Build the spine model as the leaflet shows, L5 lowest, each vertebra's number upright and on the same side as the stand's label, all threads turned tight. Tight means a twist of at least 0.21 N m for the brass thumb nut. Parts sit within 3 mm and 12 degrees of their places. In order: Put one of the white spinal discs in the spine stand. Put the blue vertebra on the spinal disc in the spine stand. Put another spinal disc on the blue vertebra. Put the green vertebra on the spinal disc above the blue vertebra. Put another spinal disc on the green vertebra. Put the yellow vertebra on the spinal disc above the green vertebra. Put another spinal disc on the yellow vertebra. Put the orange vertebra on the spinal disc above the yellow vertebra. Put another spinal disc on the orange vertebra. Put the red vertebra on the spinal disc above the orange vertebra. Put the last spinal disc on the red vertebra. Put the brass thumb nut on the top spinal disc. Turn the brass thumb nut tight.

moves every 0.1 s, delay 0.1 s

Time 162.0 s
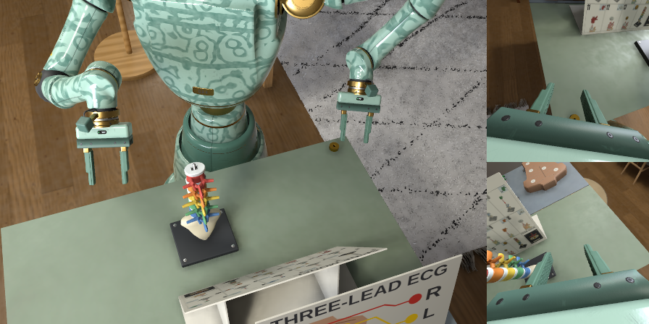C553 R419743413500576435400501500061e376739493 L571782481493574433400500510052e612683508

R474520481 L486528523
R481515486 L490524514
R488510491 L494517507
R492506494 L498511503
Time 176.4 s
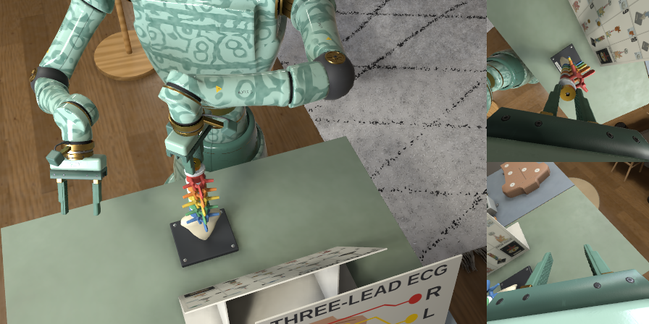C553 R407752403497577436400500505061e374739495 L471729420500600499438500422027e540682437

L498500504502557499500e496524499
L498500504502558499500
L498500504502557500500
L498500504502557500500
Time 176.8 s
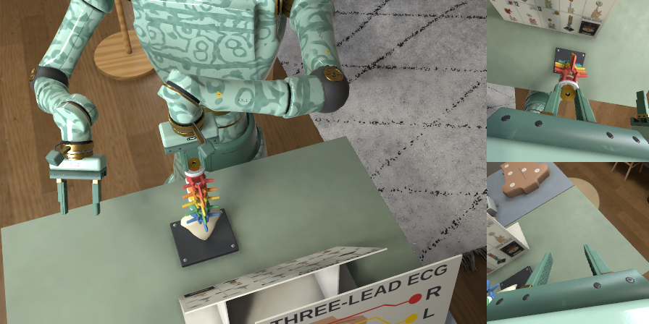C553 R407752403497577436400500505061e374739495 L471729420500600499400500493026e539691437

L498500504502558499500
L498501504502557499500e494511500
L498501504502557499500e497503500
L498501504502557499500e498499500
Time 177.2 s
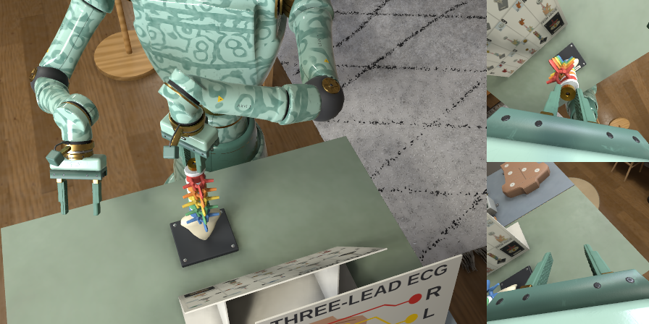C553 R407752404497577436400500505061e374739495 L471729420500600499427500569026e537696437

L498500504502558498500e499498500
L498500504501558498500e498500500
L498500504501554499500e496506500
L498500504501534500500
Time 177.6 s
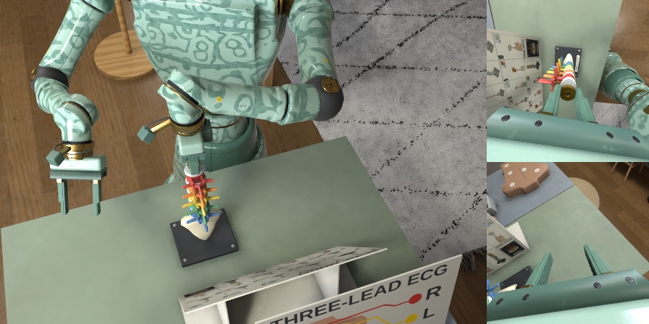C553 R407752403497577436400500505061e374739495 L471729420500600499500501600026e537696437

L498500504501513500500
hold
hold
L498500504501500500515
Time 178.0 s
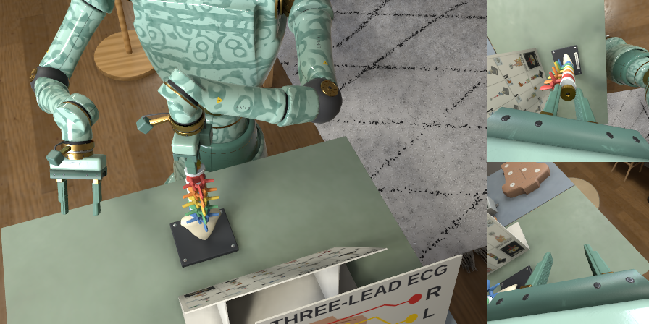C553 R407752404497577436400500505061e374739495 L471729420500600499512501599026e537697437

hold
hold
L500500501
L501500500500496500500
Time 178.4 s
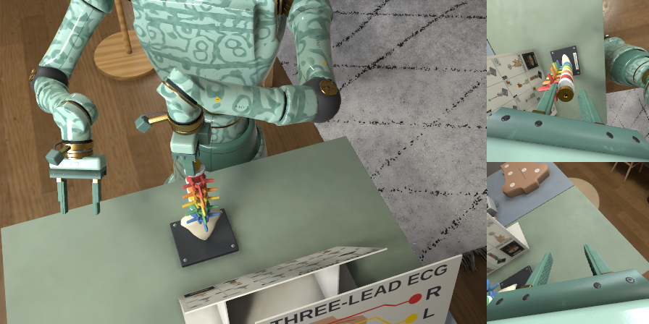C553 R407752404497577436400501505061e374739495 L470729421500600500512500599041e536697437

L501500500500477500500
L500499500499456501500
L500499500499445501500
L501499500499443501500
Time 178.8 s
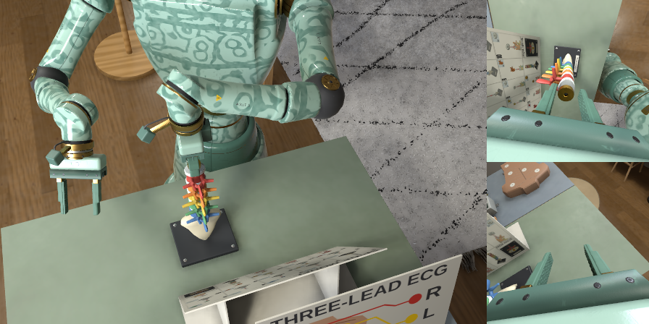C553 R407752404497577436400501505061e374739495 L470729421500600500460500592041e538692437

L501499500499443501500
L501499500499443501500e504482501
L500499500499443500500
L500499501499443500500
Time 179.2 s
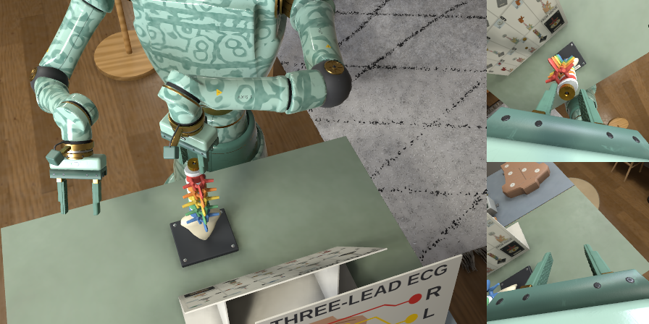C553 R407752404497576436400501505061e374739495 L470729420500600500405500532041e540683437

L500499501499443501500
L501499500499443501500
L501499500499443501500
L501499500499443501500
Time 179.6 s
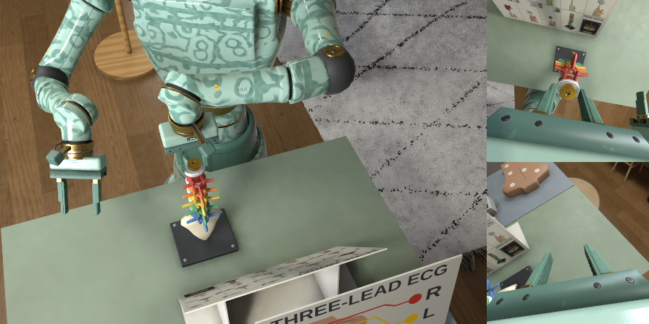C553 R407752404497577436400500505061e374739495 L470729420500600500412500452041e540675438

L500499501499443500500
L500499501499444500500
L500498500499444501500
L501499500499443501500
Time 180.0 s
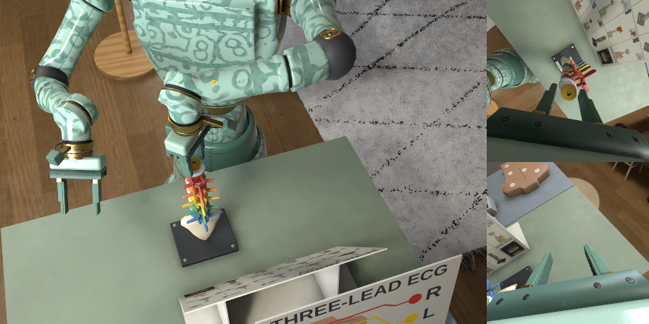C553 R407752404497577436400501505061e374739495 L470729420500600500476500403041e539667440

L501499501499443501500
L500499501499443501500
L500499500499443501500
L501499500499443500500
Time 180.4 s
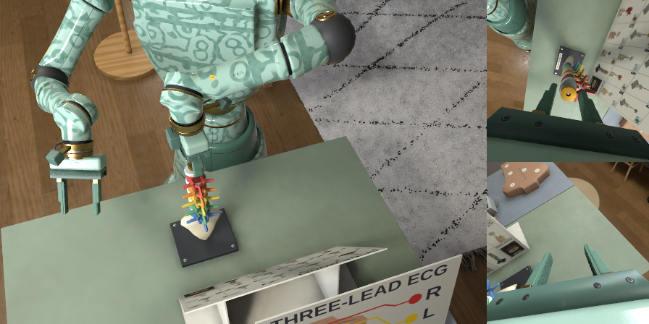C553 R407752404497577436400500505061e374739495 L470729421500600500556500417041e537659443

L501498500499443500500
L500498501499443501500e494487506
L500499501499444501500e498496502
L500500500499444501500e502501500
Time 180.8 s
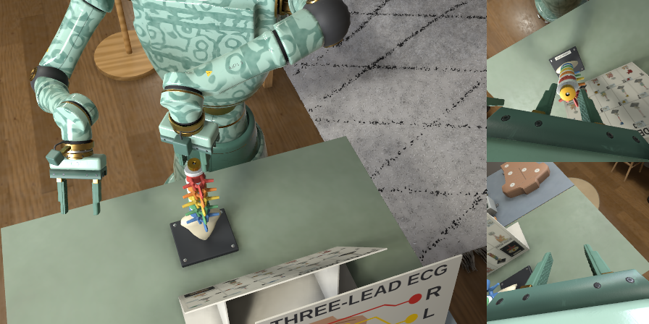C553 R407752404497577436400501505061e374739495 L470729421501600500599499485041e535653445

L500500500499443501500e501502499
L500499501499446501460e501500500
L500499501499466500500
L500499501499487500500
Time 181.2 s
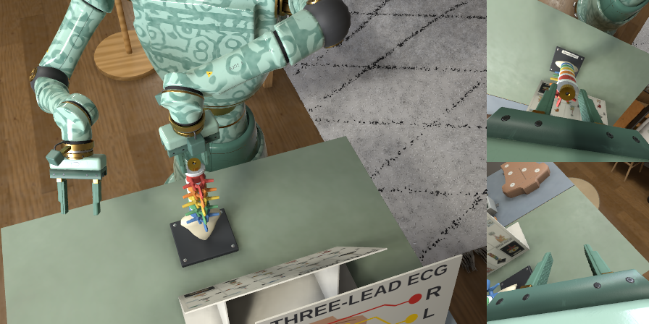C553 R407752404497577436400501505061e374739495 L470729420500600500585500553027e535653445

L501500501
L501500501500504500500
L501500501501524500500
L501500501501545499500
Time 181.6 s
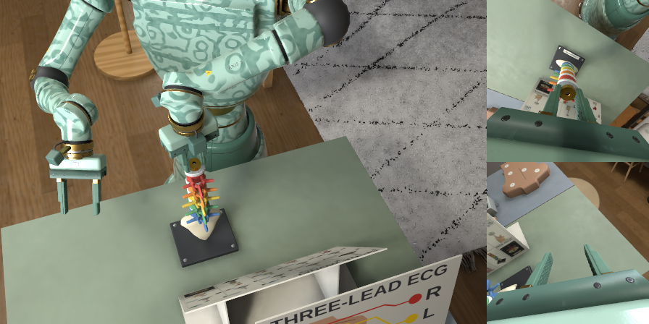C553 R407752404497577436400501505061e374739495 L470729420500600500590500543027e536654445

L501500501501555499500
L500501501502557499500
L500501501502558499500
L500501501501557499500
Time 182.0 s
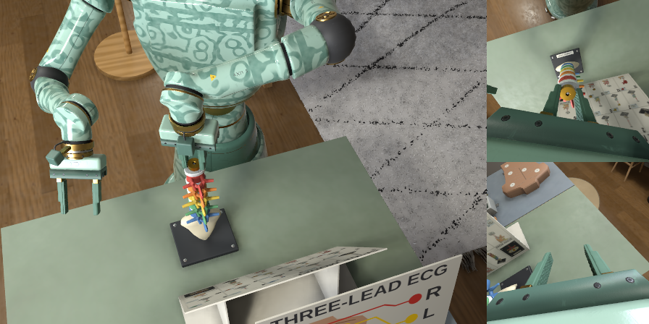C553 R407752404497577436400501505061e374739495 L471729420500600500593500464027e539663441

L500501501501557499500
L500501501501557499500
L499501502501558499500
L499501502501557499500
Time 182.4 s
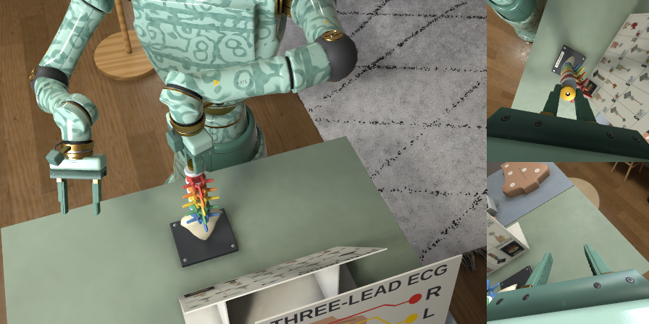C553 R407752404497577436400500505061e374739495 L471729420500600500536500407027e540672439

L499501502501557499500
L499501502501557499500
L499501502501558499500
L499501503502558499500
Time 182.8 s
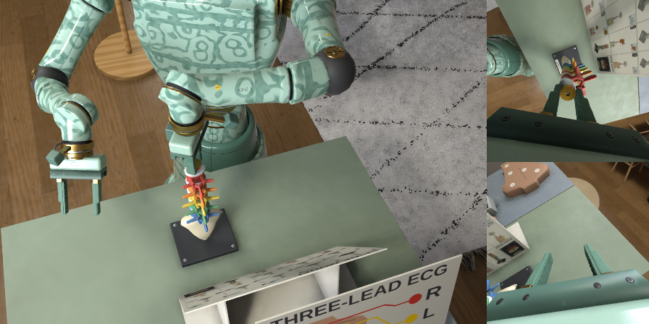C553 R407752404497577436400500505061e374739495 L471729420500600499456499410027e540679438

L498501503502558499500
L498501503502557500500
L499501503502557500500e496525499
L499501502502558500500
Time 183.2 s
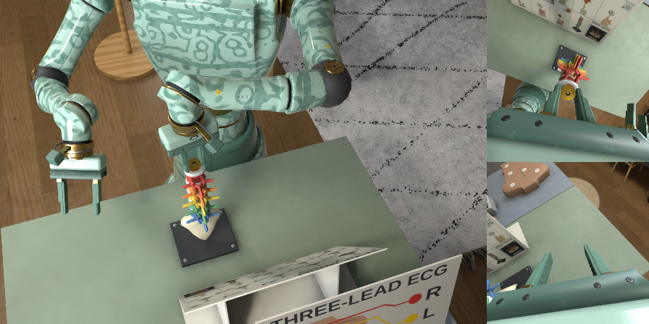C553 R407752404497577436400500505061e374739495 L471729420500600499407500462027e540685437

L498501502502558499500
L498501502501558499500
L498501502501557499500e496514501
L498501502501558499500e497506500
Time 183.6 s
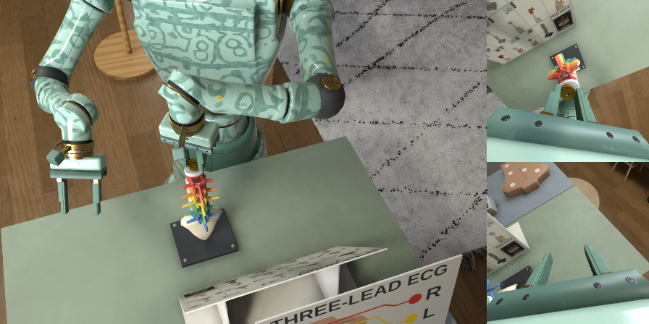C553 R408752404497577436400500505061e374739495 L471729420500600499415500552026e537695437

L498501503502558499500e499501500
L498501503502558499500e499500500
L498501503501557499500e499501500
L498501503501553499500
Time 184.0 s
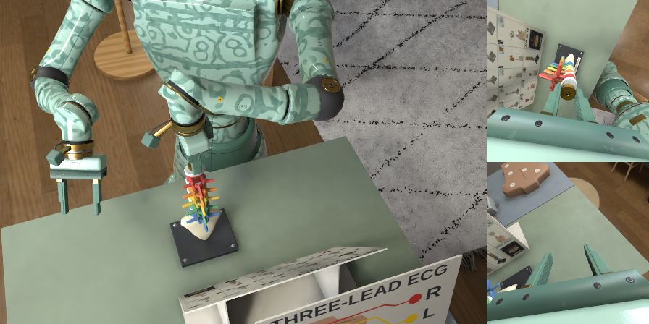C553 R408752404497577436400500505061e374739495 L471729420500600500471501596026e537695437

L498501503501534499500
R500499501 L498501503501514500500
hold
hold
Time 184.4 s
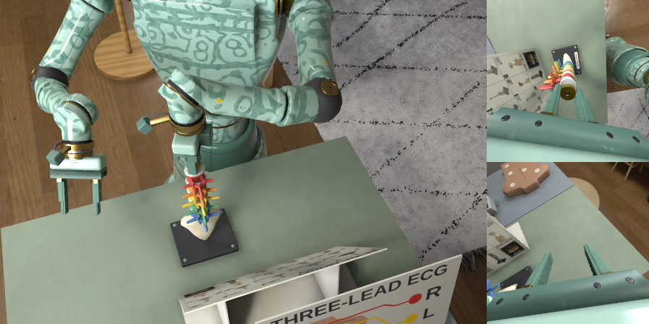C553 R408752404497577436400500505061e374739495 L471729420501600499512501599026e537697437

L498501503501500500515
hold
hold
hold
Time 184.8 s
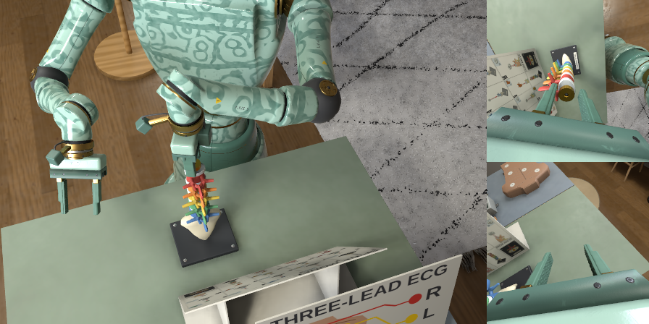C553 R407752404497577436400501505061e374739495 L470729421501600500512500599041e536698437

L500499500500496501500
L500499500499477501500
L501499500499456500500
L501499500499445500500
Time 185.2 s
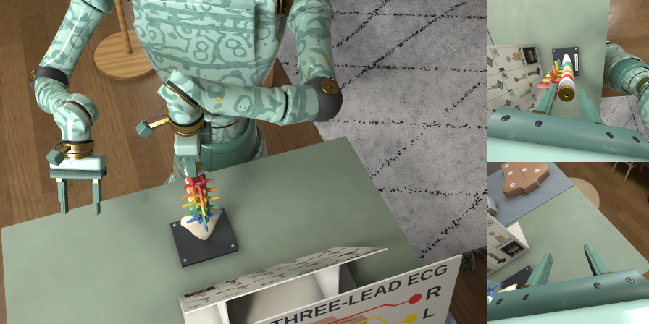C553 R407752404497577436400501505061e374739495 L470729420500600500490500600041e537696437

L501499500499443501500
L501499500499443501500
L501499500499443501500
L500499501499443501500
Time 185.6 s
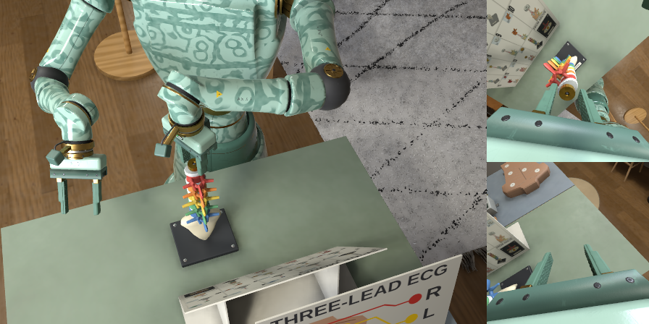C553 R407752404497577436400500505061e374739495 L471729420500600500420500560041e539687437

L500499501499443501500
L501499500499443501500
L501499500499443500500
L500499501499443500500
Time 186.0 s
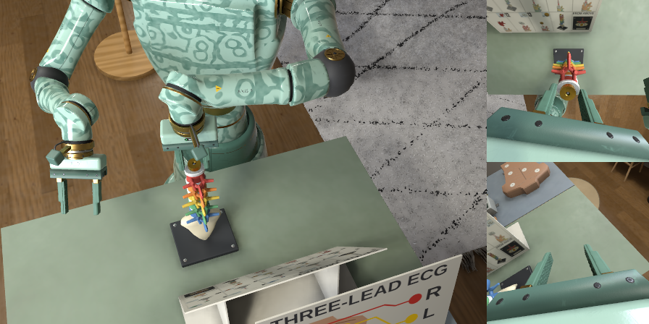C553 R407752404497577436400500505061e374739495 L471729420500600500404500471041e540676438

L500499501499443501500
L500499501499444501500
L501499500499444501500
L501499500499443501500
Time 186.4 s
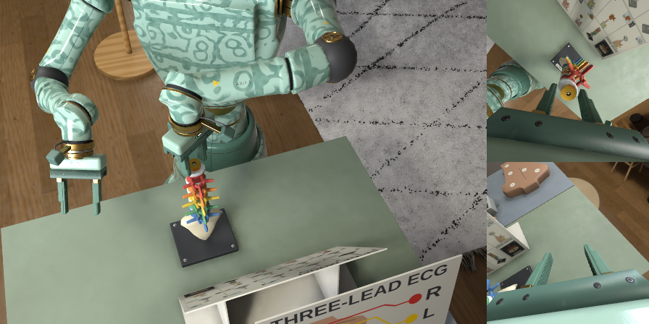C553 R407752404497577436400500505061e374739495 L471729420500600500447500415041e540670439

L500499500499443500500
L500499501499443500500
L500499501499443501500
L501499501499443501500
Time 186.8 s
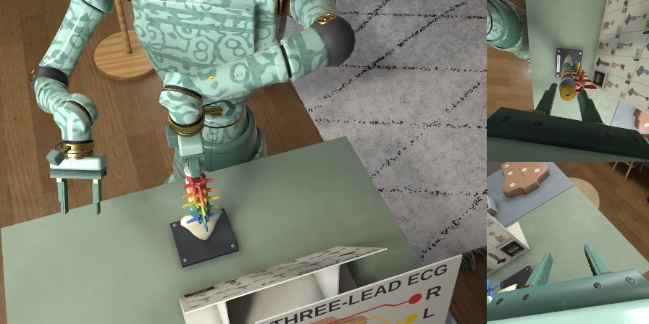C553 R407752404497577436400501505061e374739495 L471729420501600500528499404041e538662442

L501499500499443501500
L500499500499443501500
L500499500499443501500e496491504
L500499501499443501500e499498501
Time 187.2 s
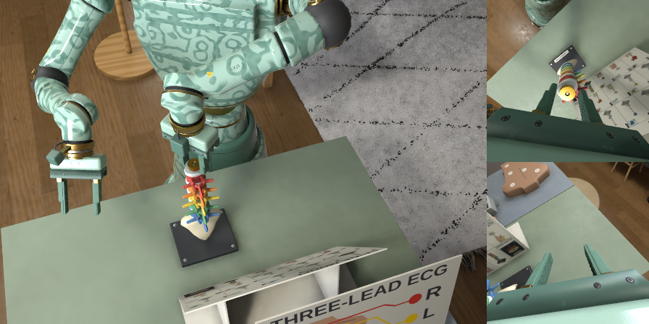C553 R407752404497577436400501505061e374739495 L470729420500600500594500465041e535653445

L501500501499444501500e502502499
L501500500499443501500e500500500
L500499500499447501460e500500500
L500499501499466500500
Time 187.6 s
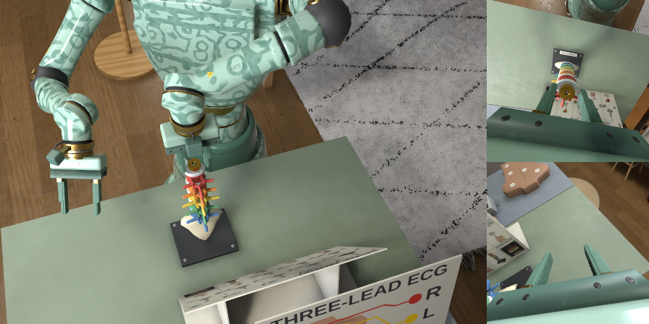C553 R407752404497577436400500505061e374739495 L471729420500600500593500536041e535654445

L500500501500487500500e501502499
L501500501500498500500
L501500501500504500500
L501500501500524499500
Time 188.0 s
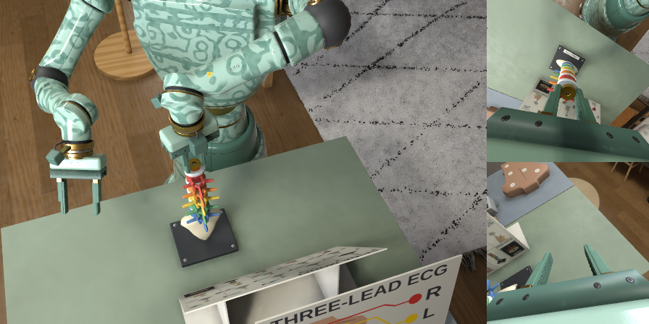C553 R407752404497577436400501505061e374739495 L470729420500600500584500554027e535654445

L501500501501545499500
L501500501502555499500
L501500502502557499500
L501501502501557499500
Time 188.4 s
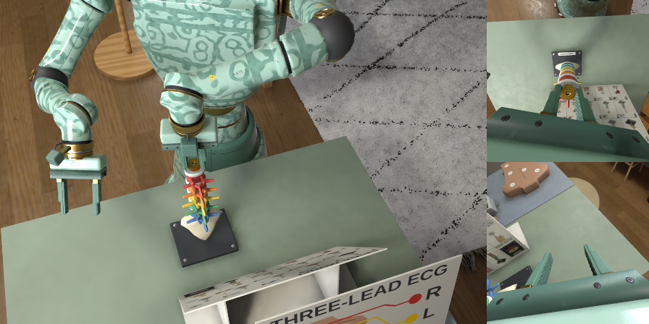C553 R407752404497577436400501505061e374739495 L470729420500600500600500494027e538659443

L501501502501558499500
L501501502501558498500
L501501502501557498500
L501501502501557498500
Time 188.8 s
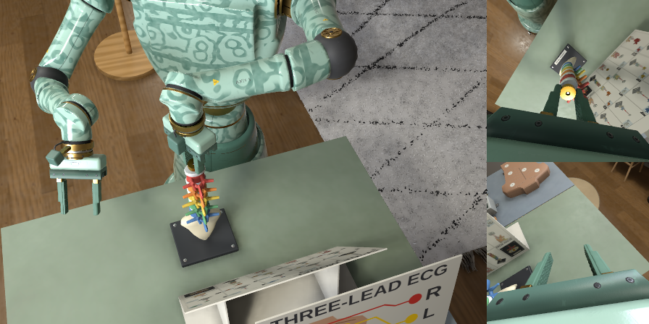C553 R407752404497577436400501505061e374739495 L470729420500600499563500422027e540668440

L501501502501558499500
L500501502501558499500
L500501502501558499500
L500501502501557499500
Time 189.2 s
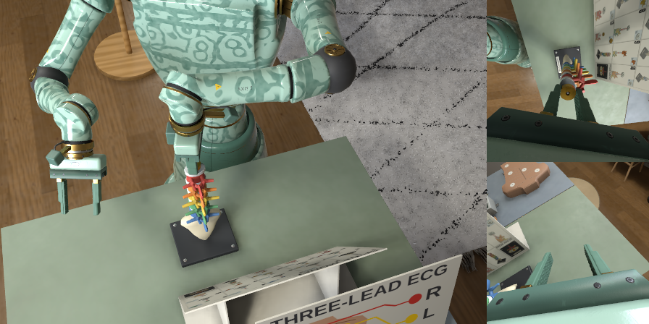C553 R407752404497577436400501505061e374739495 L471729420500600499475499403026e541678438

L500501502501557499500
L500501502502558499500
L500501502502558499500e496523499
L500501502501558499500
